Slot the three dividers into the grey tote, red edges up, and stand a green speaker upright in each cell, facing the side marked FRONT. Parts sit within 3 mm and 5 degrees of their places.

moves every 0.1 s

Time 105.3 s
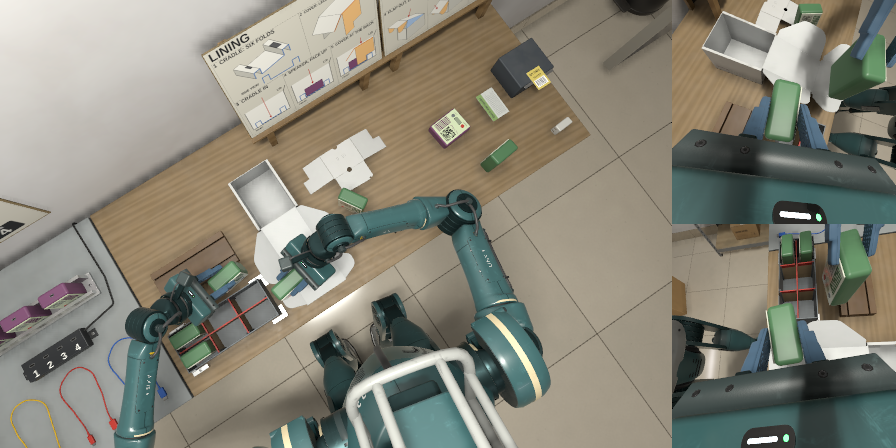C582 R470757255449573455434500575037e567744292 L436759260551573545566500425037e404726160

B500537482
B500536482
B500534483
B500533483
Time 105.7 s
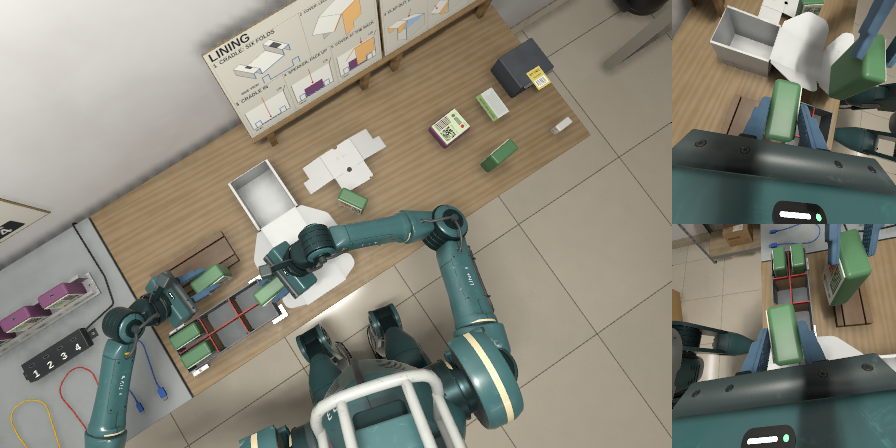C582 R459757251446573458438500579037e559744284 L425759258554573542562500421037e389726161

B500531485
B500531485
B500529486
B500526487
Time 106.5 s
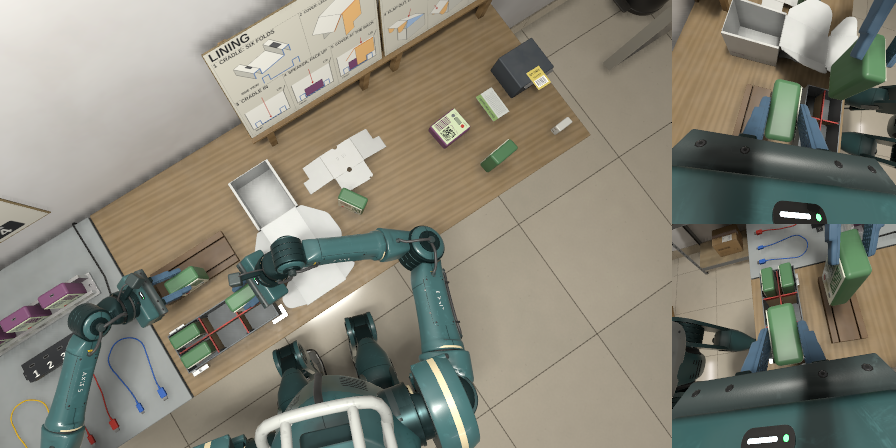C582 R444757248443573462445500583037e546744272 L410759258557573538555500417037e367726163

B500516492
B500514493
B500512494
B500510495
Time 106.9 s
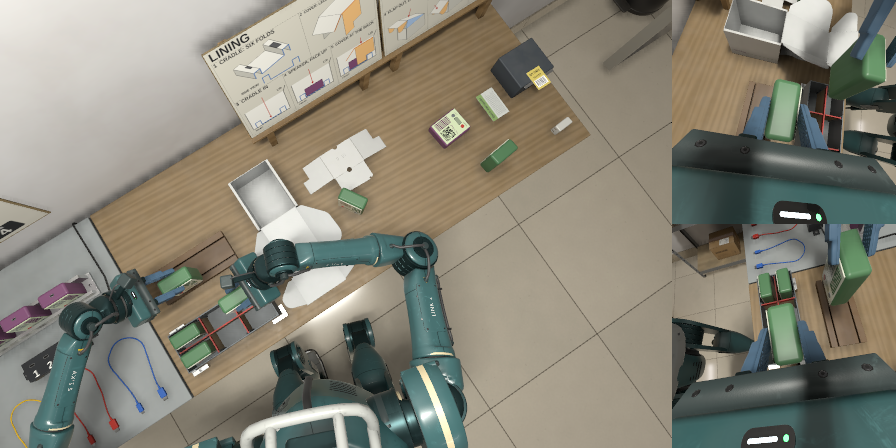C582 R441757247443573463446500584037e542744269 L407759258558573537554500416037e361726164

B500507496
B500505498
hold
hold
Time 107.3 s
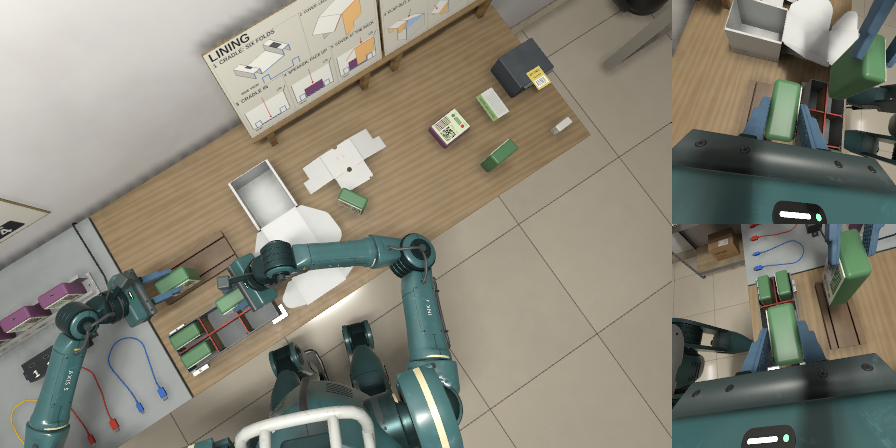C582 R439757247442573464447500585037e541744268 L405759257558573536553500415037e359726164

hold
R501501500
R500509500
R499519500
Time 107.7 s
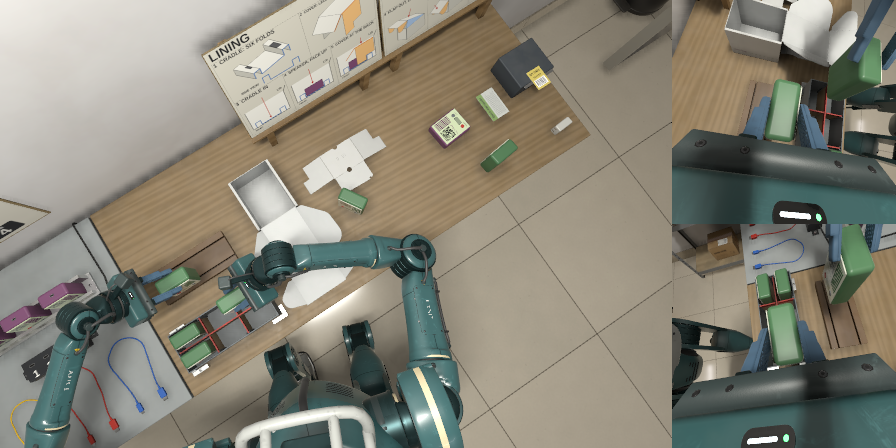C582 R439759247442573464447500585037e541744268 L406759257558573536553500415037e359726165

R500526501
R500529501
R500529501499501500500
R500530501
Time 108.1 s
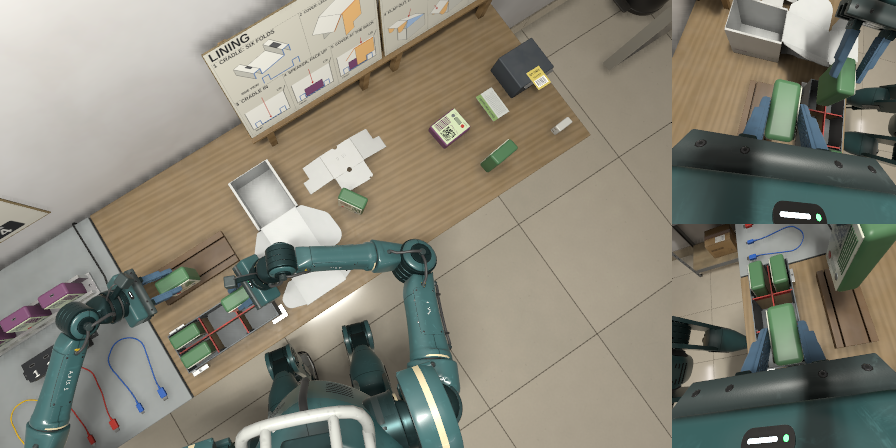C582 R439772247442573464447501585037e543751266 L406759257558573536553500415037e359726164

R500531501
R500532500
R500533500
R500532500
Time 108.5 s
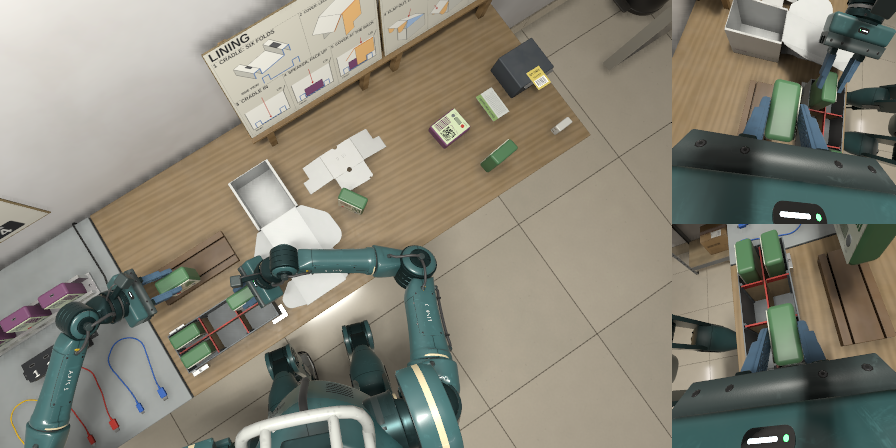C582 R439785247442573464447501585037e544757263 L406759257558573536553500415037e359726164

R500528500
R500520500
R500510499
hold
